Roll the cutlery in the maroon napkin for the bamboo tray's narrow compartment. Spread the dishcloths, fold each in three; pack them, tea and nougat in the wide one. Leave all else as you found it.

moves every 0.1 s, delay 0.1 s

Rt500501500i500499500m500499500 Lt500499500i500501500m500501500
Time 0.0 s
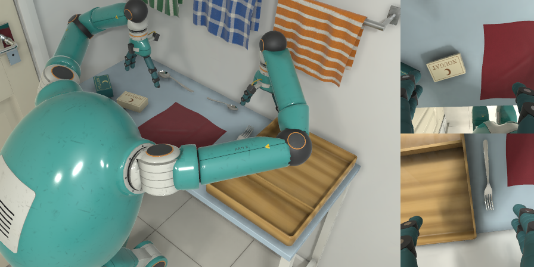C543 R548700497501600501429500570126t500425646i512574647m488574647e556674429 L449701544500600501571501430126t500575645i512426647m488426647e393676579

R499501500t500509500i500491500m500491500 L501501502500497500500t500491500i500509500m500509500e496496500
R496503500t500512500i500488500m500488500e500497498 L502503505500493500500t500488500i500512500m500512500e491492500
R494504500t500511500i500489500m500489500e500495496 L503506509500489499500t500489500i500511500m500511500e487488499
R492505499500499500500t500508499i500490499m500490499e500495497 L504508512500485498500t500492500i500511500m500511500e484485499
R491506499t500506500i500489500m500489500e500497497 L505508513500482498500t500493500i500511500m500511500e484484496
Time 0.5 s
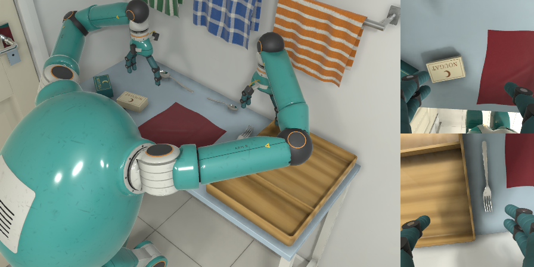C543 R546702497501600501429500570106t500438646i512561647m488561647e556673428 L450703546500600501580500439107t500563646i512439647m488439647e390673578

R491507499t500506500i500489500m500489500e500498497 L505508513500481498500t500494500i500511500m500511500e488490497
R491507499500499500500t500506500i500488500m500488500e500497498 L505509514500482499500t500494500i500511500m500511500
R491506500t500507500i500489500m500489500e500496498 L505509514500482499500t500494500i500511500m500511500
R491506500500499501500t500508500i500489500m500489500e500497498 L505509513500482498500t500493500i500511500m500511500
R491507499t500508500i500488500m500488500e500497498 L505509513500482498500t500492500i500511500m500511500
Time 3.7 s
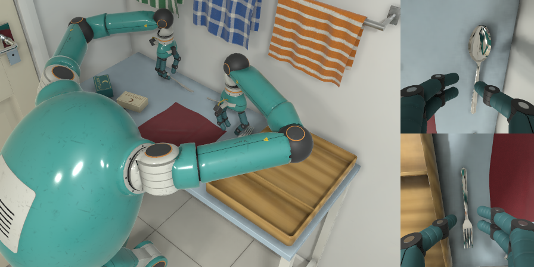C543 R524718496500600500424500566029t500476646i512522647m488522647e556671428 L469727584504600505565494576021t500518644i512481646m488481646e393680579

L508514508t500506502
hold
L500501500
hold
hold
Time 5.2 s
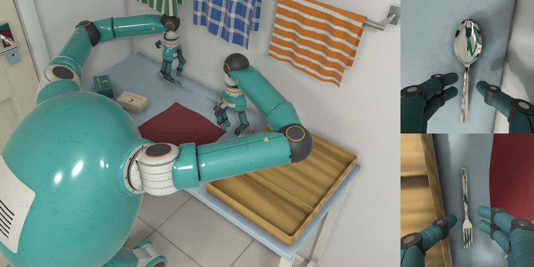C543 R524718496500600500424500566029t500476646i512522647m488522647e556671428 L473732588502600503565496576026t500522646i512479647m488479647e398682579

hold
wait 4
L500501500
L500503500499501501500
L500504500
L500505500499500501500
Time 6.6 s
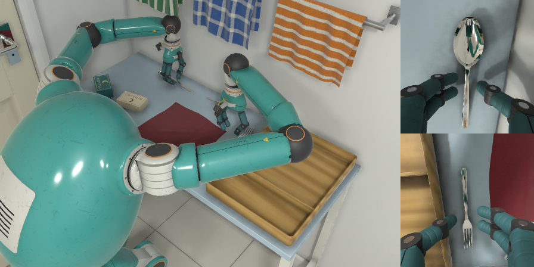C543 R524718496500600500424500565029t500476646i512522647m488522647e556671428 L473735587501600501565498576026t500522646i512479647m488479647e398684579

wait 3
Lt500499500i500501500m500501500
Lt500497499i500502499m500502499
L500501500501500499500t500490497i500508498m500508498
L500502500502500498500t500483494i500513496m500513496
L500503500502500498500t500482492i500514495m500514495
L500503499502500498500t500506503i500497502m500497502
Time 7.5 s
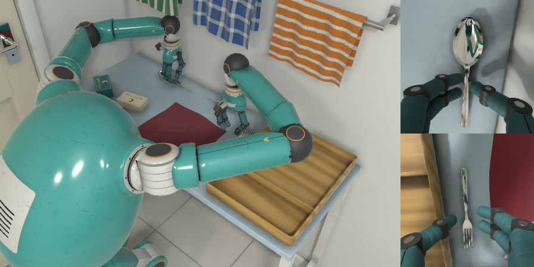C543 R524718496500600500424500565029t500476646i512522647m488522647e556671428 L473735588503600503565496576005t500510642i512488644m488488644e397684579

L499503499502500498500t500513505i500492503
L499503499502500499500t500517507i500490504m500490504
L500499501500500500500t500510503i500496501m500496501
L501497501t500502500
Lt500498499
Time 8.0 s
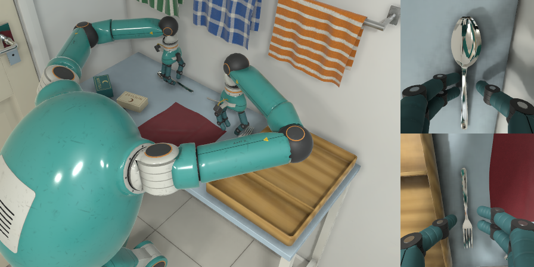C543 R524718496500600500424500565029t500476646i512522647m488522647e556671428 L473735588505600506565493576023t500522646i512482647m488482647e396684579

hold
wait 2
Lt500495500i500505500m500505500
hold
Lt500495500i500505500m500505500
Lt500495500i500505500m500505500
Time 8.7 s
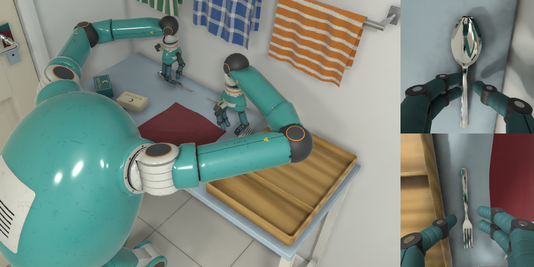C543 R524718496500600500424500565029t500476646i512522647m488522647e556671428 L473735587505600505565493576013t500516645i512486647m488486647e396684579

Lt500495500i500505500m500505500
Lt500495500i500505500m500505500
Lt500495500i500505500m500505500
L499500500t500501500i500505500m500500499
Lt500496498i500503499m500504498
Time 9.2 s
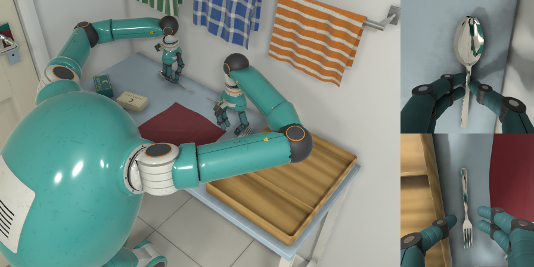C543 R524718496500600500424500565029t500476646i512522647m488522647e556671428 L473735587505600505565493576003t500511646i512491647m488490647e396684579

Lt500491496i500505497m500507497
Lt500485493i500508495m500510496
hold
Lm500510496
Rt500501499i500498499m500498499 L500498499501499500500
R500501500t500507498i500494498m500494498 L499493498t500489495
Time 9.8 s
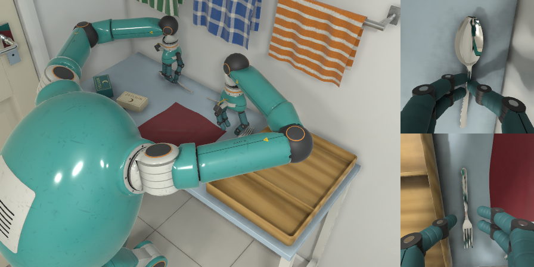C543 R524718496500600500424500565029t500477646i512522647m488522647e556671428 L473735587505600506565492576000t500508644i512493646m488492646e396684579

R501502501t500501500i500498500m500498500 L498489496501500500500t500497499i500504499m500504499
R501504501t500507498i500494499m500494499 L497486492
R501504501t500499501i500501501m500501501 L498487487t500497499i500503499m500504499
R501504500t500503499i500498499m500498499 L501488481t500495498i500505498m500505498
R500500500t500498502i500502501m500502501 L500502503t500494498m500506498
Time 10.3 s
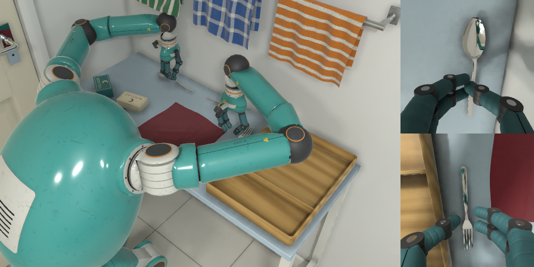C543 R524719496500600500424500565019t500481644i512517646m488517646e556671428 L472728583505600507564491576000t500504643i512496645m488496645e395681579

Rt500498501 Lt500493497i500506498m500506497
Lt500492496i500507497m500507497
Ri500501500m500501500
hold
hold
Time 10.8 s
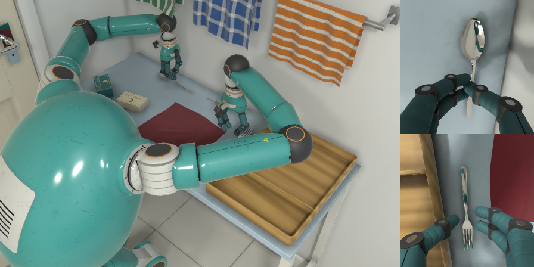C543 R524719496500600500424500565022t500480645i512519647m488519647e556671428 L472729584505600507565491576000t500503643i512497645m488497645e395681579

hold
hold
hold
hold
hold
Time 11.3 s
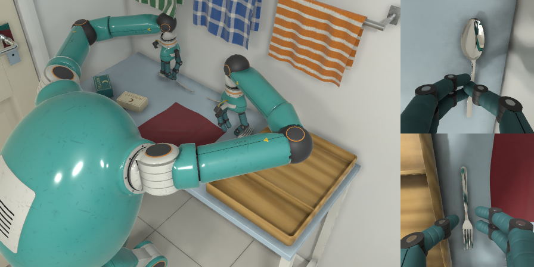C543 R524719496500600500424500565023t500480645i512519647m488519647e556671428 L472730584505600507565491576000t500503643i512497645m488497645e395681579

hold
hold
hold
hold
hold
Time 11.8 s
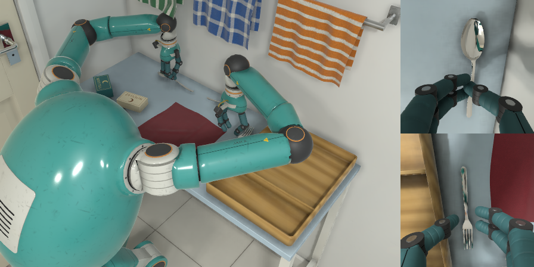C543 R524719496500600500424500565023t500480645i512519647m488519647e556671428 L472730584505600507565491576000t500503643i512497645m488497645e395681579

hold
hold
hold
hold
hold
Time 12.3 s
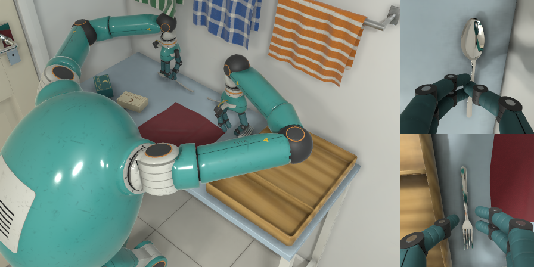C543 R524719496500600500424500565023t500480645i512519647m488519647e556671428 L472730585505600507565491576000t500503643i512497645m488497645e395681579

L500501501t500494497i500505497m500505497
L500502502t500502500i500497500m500497500
L500503502501500499500t500513502i500488501m500488501
L501504503t500517503i500485502m500485502
L501504503t500514502
L500503502
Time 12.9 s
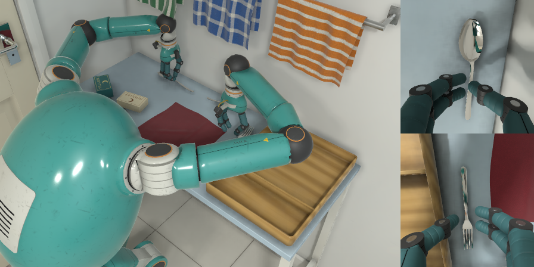C543 R524719496500600500424500565023t500480645i512519647m488519647e556671428 L472731586506600508565490576009t500513645i512488646m488488646e394682579

L500502502m500497500
L500502502
hold
hold
L500500499501500499500
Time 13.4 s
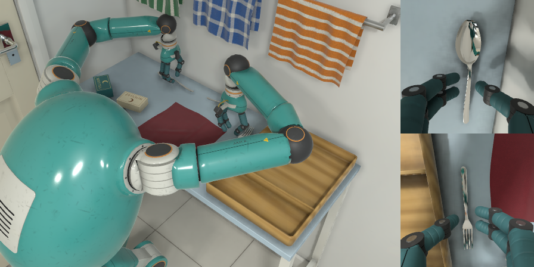C543 R524719496500600500424500565023t500480645i512519647m488519647e556671428 L472732587506600508565490576022t500520645i512481647m488481647e394682579

hold
L500500500500500500500
hold
hold
hold
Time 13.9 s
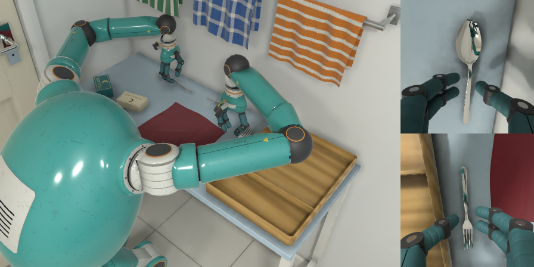C543 R524719496500600500424500565023t500480645i512519647m488519647e556671428 L472732586507599508564489576022t500520645i512481647m488481647e394682579

hold
hold
L500501500
L501502501
L501504501
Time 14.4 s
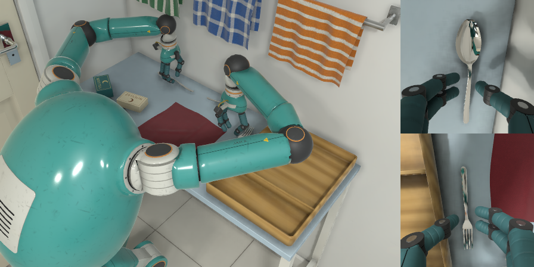C543 R524719496500600500424500565023t500480645i512519647m488519647e556671428 L472732586507599508564489576022t500520645i512481647m488481647e394682579

L501506500499500500500
L500506500
L500506501
L500506501
L501506501499500501500
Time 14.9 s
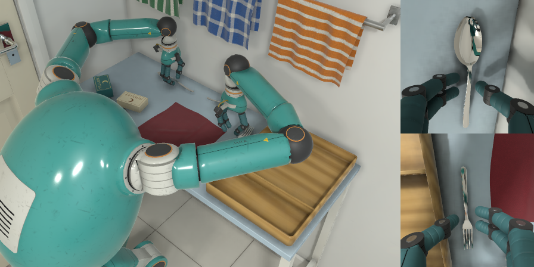C543 R524719496500600500424500565023t500480645i512519647m488519647e556671428 L472735587507600507565490576022t500520645i512481647m488481647e394684579

L501505501
L500500500500500500500
hold
hold
hold
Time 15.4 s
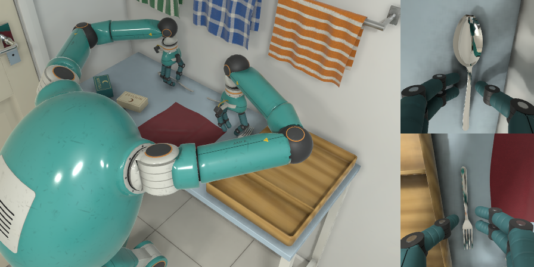C543 R524719496500600500424500565023t500480645i512519647m488519647e556671428 L473736587506600507565491576022t500520645i512481647m488481647e395684579

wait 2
Lt500496500i500504500m500504500
Lt500495500i500505500m500505500
Li500505500m500505500
Lt500495500i500505500m500505500
Lt500495500i500505500m500505500
Lt500495500i500505500m500505500
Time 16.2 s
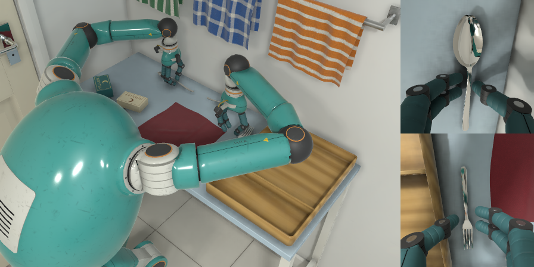C543 R524719496500600500424500565023t500480645i512519647m488519647e556671428 L472736587506600507565491576012t500515645i512486647m488486647e395684579

Lt500495500i500505500m500505500
Lt500495500i500505500m500506500
Lt500501500i500506500m500501500
Lt500496498i500503498m500504498
Lt500491496i500505497m500507497
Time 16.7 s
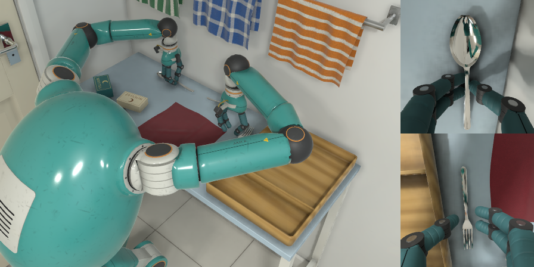C543 R524719496500600500424500565023t500480645i512519647m488519647e556671428 L472736587506600507565491576003t500511646i512492647m488490648e395684579

Lt500487494i500505496m500509496
Lt500490495
L500499500t500494497i500506498m500506497
L500496498m500505498
L500493496499500501500
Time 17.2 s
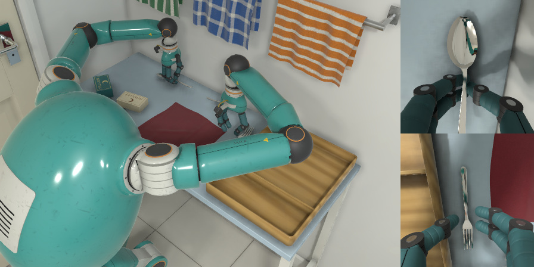C543 R524719496500600500424500565023t500480645i512519647m488519647e556671428 L472736587506600507565491576000t500504643i512496645m488496645e395684579

L500492493
L501493490499500501500t500498499i500502499m500502499
L501495488t500500501i500501500m500500501
L502496487499501501500
L502497486t500499500i500501500m500501500
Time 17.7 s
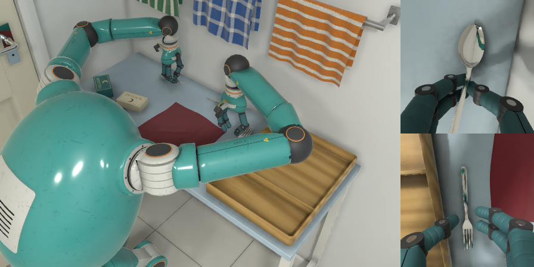C543 R524719496500600500424500565023t500480645i512519647m488519647e556671428 L473733582505600505565493576000t500505643i512496645m488496645e396683579

L503498485t500498499m500502499
L503499484i500502499
L504499483
L504500483
L504500483499500501500
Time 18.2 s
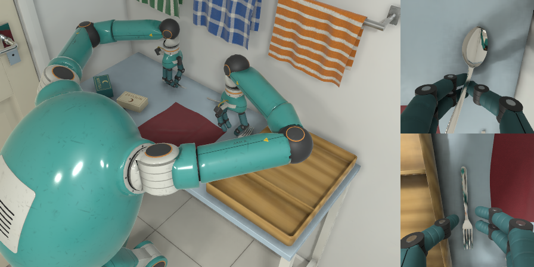C543 R524719496500600500424500565023t500480645i512519647m488519647e556671428 L474731574504600505565494575000t500505644i512496646m488496646e398683579

L503499484
L503499484
L503500484
L503500484
L503500484
